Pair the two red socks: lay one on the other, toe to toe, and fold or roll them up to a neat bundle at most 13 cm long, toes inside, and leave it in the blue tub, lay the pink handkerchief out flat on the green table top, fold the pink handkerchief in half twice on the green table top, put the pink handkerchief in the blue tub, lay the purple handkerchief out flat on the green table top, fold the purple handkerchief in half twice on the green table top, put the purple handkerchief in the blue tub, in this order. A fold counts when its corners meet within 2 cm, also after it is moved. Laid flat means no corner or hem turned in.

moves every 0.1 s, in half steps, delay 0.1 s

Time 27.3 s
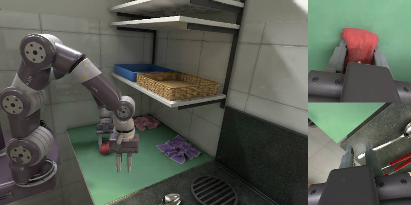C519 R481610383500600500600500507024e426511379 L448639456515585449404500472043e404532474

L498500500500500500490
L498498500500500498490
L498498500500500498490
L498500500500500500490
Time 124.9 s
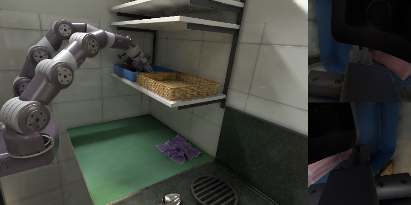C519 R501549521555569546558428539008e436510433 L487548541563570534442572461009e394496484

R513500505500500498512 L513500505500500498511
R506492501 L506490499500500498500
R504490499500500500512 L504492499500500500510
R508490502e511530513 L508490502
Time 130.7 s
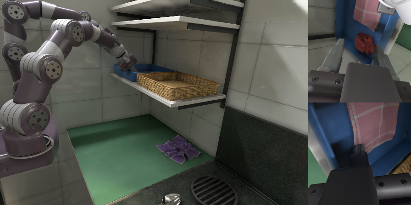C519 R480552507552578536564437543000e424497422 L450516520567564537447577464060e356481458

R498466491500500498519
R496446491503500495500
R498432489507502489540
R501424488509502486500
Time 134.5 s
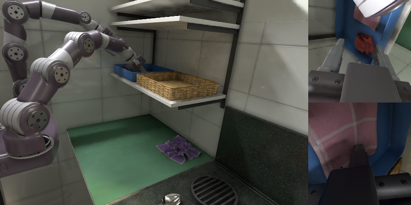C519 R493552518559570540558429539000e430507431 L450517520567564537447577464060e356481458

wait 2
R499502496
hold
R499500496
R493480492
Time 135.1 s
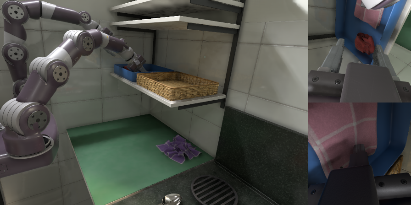C519 R493552516559570540558429539000e430506431 L450517520567564537447577464060e356481458

R488460489503504503510
R483452486518520512507
R477460483532538521500
R478466481543550528507
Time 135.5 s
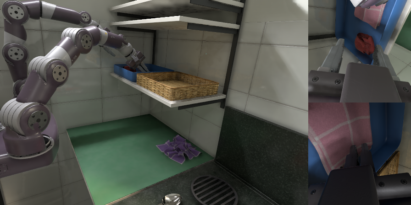C519 R490545514559571540566430527004e428503428 L450517520567564537447577464060e356481458

R478472481546556531512
R482480482546558533500
R486490480546558535504
R492500482543558536500
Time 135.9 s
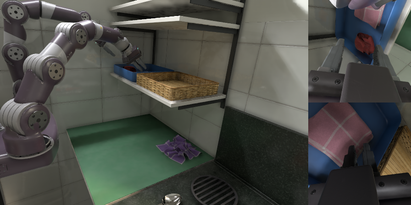C519 R486540511558571539581447475020e426500424 L450517520567564537447577464060e356481458

R496506483541560538504
R499512485540560540500
R502516490538558539500
R508528492532546540500
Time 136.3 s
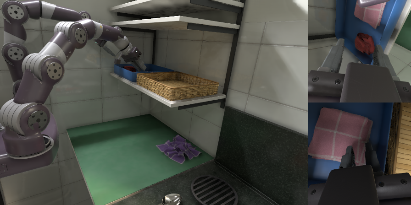C519 R486542508554576536570483430024e427500425 L451517520567564537447577464060e356481458

R511538494525530536500
R509528498515514524500
R502508498506504510503
hold
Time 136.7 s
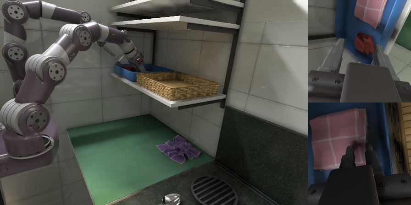C519 R488548508544582538555509417024e431502425 L451517520567564537447577464060e356481458

hold
hold
hold
hold
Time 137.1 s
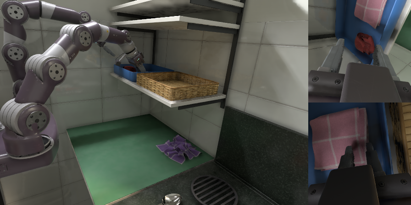C519 R488548508544582538556509417027e431502425 L450517520567564537447577464060e356481458

R499508496
R499518496
R499516496
R498510498
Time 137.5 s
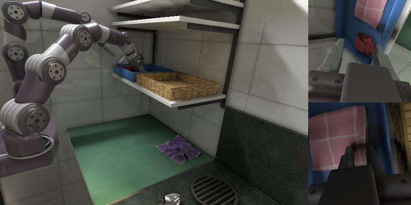C519 R488551508544582538556509417027e431502425 L450517520567564537447577464060e356481458

R498506498
R498506498
hold
hold
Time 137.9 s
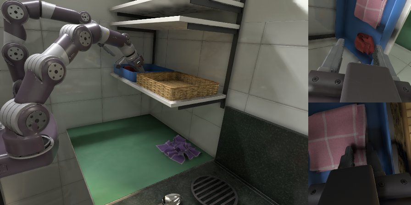C519 R488551508544581538556509417027e431502424 L450516520567564537447577464060e356481458

R500506498500500500495
hold
hold
hold
R498504498500500502496
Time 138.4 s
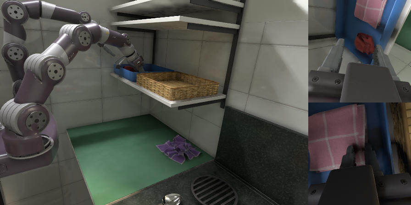C519 R488552508544581538556509417022e431502424 L450517520567564537447577464060e356481458

hold
hold
R498504498500500500496
hold
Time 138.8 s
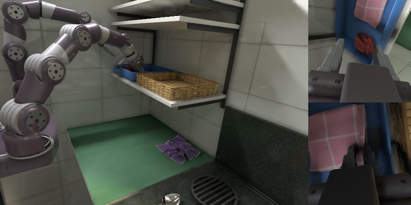C519 R488552508544581538556509417015e431502424 L450517520567564537447577464060e356481458

hold
hold
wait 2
R497486497
R491464494498500500511
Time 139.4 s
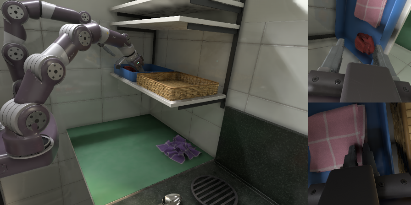C519 R488551507544581538556509417014e430501424 L451517520567564537447577464060e356481458

R478440489499500487500
R465426482501502478524
R460420477503502476500
R465418474504502480536
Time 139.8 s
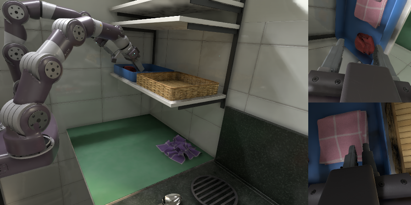C519 R482537505554575538556502417026e424495419 L450516520567564537447577464060e355481458

R471418473505500485500
R477424472505500487500
R486452480504500493500
hold
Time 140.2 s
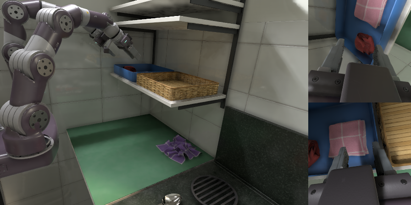C519 R477523500561568541556500417050e418490412 L450517520567564537447577464060e356481458

hold
hold
hold
R493502494482480488504
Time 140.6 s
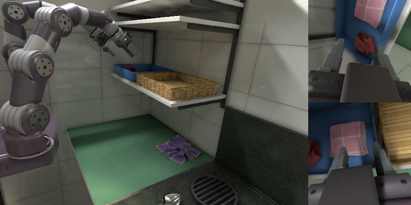C519 R477523500561568541556500417050e418490412 L451517520567564537447577464060e356481458

R488506491462458475508
R486508489453448471500
R486510489453448471504
R486510491453448471500
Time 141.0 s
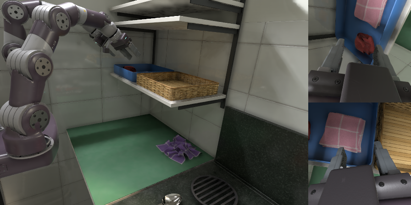C519 R475525498560569541577466446062e417489410 L450517520567564537447577464060e356481458

R486510491454448469504
R486510491454450469500
R486510489453450471504
R486510489453450471500
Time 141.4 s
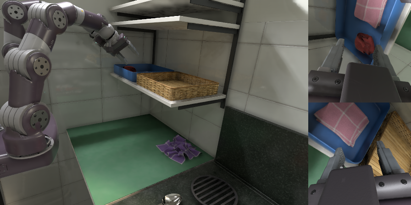C519 R472527497560569541577437493070e416488408 L450517520567564537447577464060e356481458

R488508489455452472500
R492504492471470481500
hold
hold
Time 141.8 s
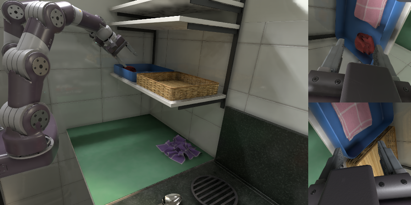C519 R470528496560569540566429524070e415488407 L450517520567564537447577464060e356481458

R500500498500500502500
hold
R498498498
R491498494500498500496 L493502494500500502500
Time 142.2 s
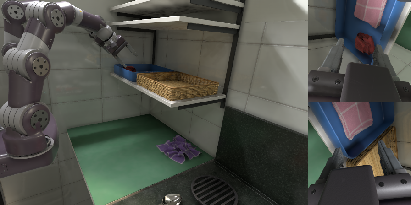C519 R470529496560570540567429524070e415488407 L451517520567564537447577464060e356481458

R462502475498492500500 L467520474497500505500
R430508454494486501491 L439540454492500510500
R417510439489482502500 L425550442491500512500
R422514436489482504500 L429554441491498512500
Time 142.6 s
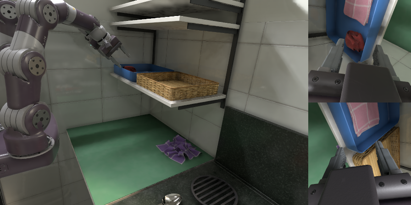C519 R459530488556571542564430533061e410484396 L440524513564569534443572461060e348482453

R451526436494496509500 L453558444487492511500
R482536434501514513497 L479558448481486510500
R515548432508532518500 L505558452477480509500
R539554427513544523500e498502483 L521558451476474507497e519488525
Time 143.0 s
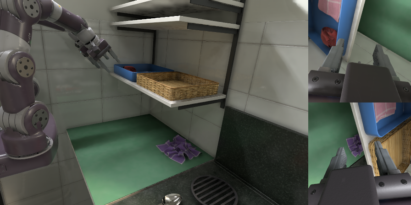C519 R454537474553575539571435527058e408483385 L434536502556577531443563447060e343483451

R550556423515548524500e500488480 L531558452474472505500e516492518
R550556421515550524500 L534558450475472503500
R550558421513550523500 L532558450475470503500
R552558423514550521496 L532556450475470503500
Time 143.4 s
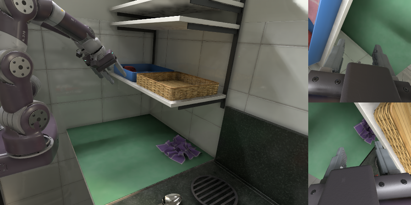C519 R464550458551581529585449492058e408482382 L441549492547584528455550426057e351482456

R550558423514550521500 L532556450475472503500
R550558423516550522495 L534558450473472502497
R550556423516548522500 L534556450473470502500
R550556423513548523500 L532556450475470503500
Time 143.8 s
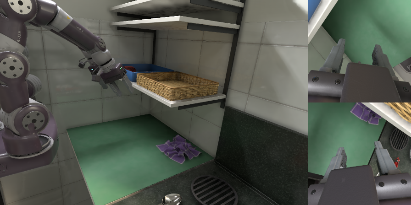C519 R475562442546586521583466456053e409482382 L448561481540589521472534410057e363483459

R548556423513550523500 L532556450475470503500
R548558423514550521500 L534556450473472502494
R549558425514550521500 L534556448473472502500
R549556425514550521497 L534556450475470503500
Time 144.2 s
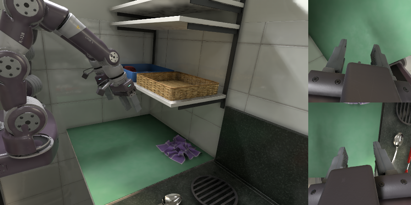C519 R486574426537592515566485426053e416484385 L455573471534593512491516402051e376486459

R548556425514550521500 L532556450475470503500
R544552430514546520500 L531552454475472501500
R528532455510530512500 L519530469484482498500
L507508489492494498500
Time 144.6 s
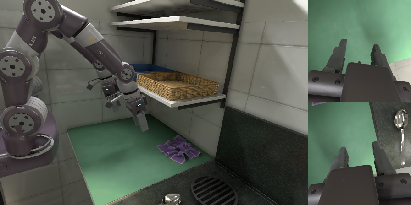C519 R495585413528595514541501409050e428486386 L462584461530595504509501400051e386490458

L496498499
hold
hold
R500500500
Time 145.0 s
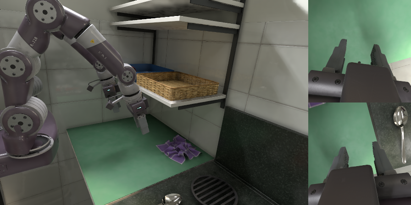C519 R495585413528595513541501409050e428486386 L461583461531595503509500400051e386490458

L502500502
L501500504
hold
L498498502
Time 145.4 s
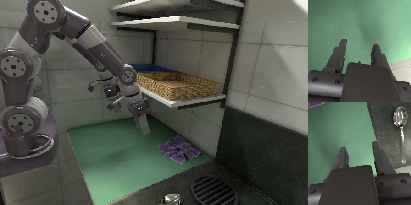C519 R495585413528595513541501409050e428486386 L462584462531595503509500400051e387490459

hold
hold
R498502500 L498502500
R498512500e500514500 L498512500e502514500
R498526500e498530500 L498528500e500532500
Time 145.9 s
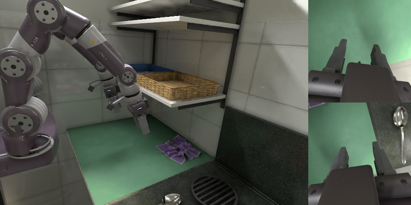C519 R495586413528595513541501409050e428487387 L462585462531595503509500400051e387491459

R498540500e498542500 L496542499e500544500
R498552500e503546503 L498550500e504546501
R498550502e503546503 L498550502e504546501
R498546502e502544500 L498546502e502546500
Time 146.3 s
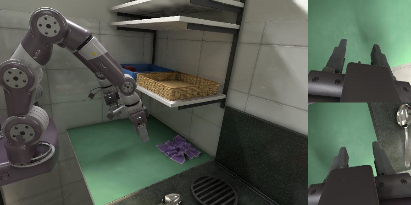C519 R495597413528595513541500409050e429497387 L462596462531595503509500400051e388501459

R496540499e498542500 L498540500e500544500
R496538499e498542500 L496538499e500542500
R496538499e498542500 L496538499e500542500
R498540500e500542500 L498542500e500542500
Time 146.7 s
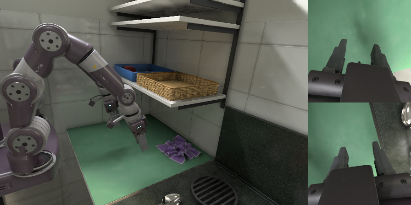C519 R495606413528595513541500409050e429506387 L462604462531595503509500400051e388510459

R498538500e500542500 L498540500e500542500
R498532500e494540499 L498532502e496540499
R498516502e492528498 L498516502e494528501
hold
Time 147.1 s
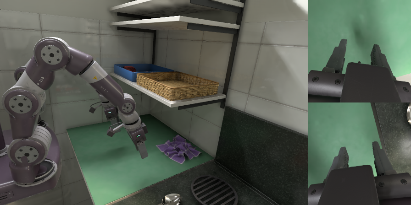C519 R495612413528595513541501409050e428514386 L462611462531595503509500400051e387518459

hold
L498498500
hold
hold
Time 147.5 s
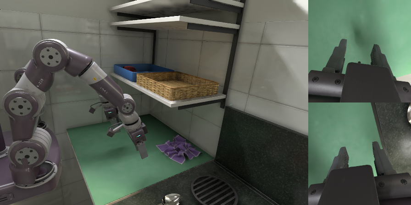C519 R495612413528595513541500409050e428514386 L462611462531595503509500400051e387518459

R520506511501500496500 L521508505501500496500
R553520530502500490500 L559520513500500490500
R578532544505500489500 L584530519501500486500
R587534550505500489500 L594534519501500486500
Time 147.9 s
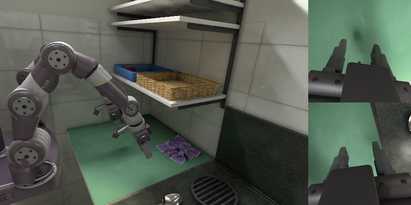C519 R504616418533593514541500409050e436518390 L472615464536593503509500400051e395522460

R586530548507500487500 L594532519502500484500
R584528547507500485500 L592530518502500482500
R582528547505500485500 L588528520502500482500
R583530549505500485500 L590530520502500482500
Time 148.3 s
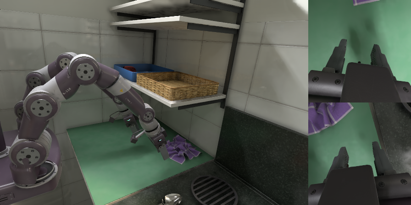C519 R523623429540590518541500409050e450527397 L492622468546589504509500400051e408533462

R583530549505500485500 L592530520502500482500
R584528547505500485500 L592530518502500482500
R562520536505498489500 L569520513501500486500
R527508516 L531508507
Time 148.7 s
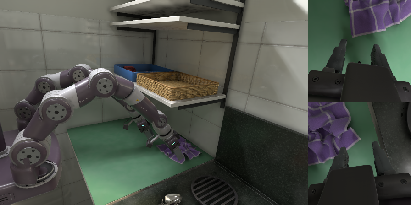C519 R539629438547586521541499409050e461538403 L511628472554584505509500400051e419545464

R503498503503500497500
hold
R498496502
R500498502500500500466 L500500502500500500465
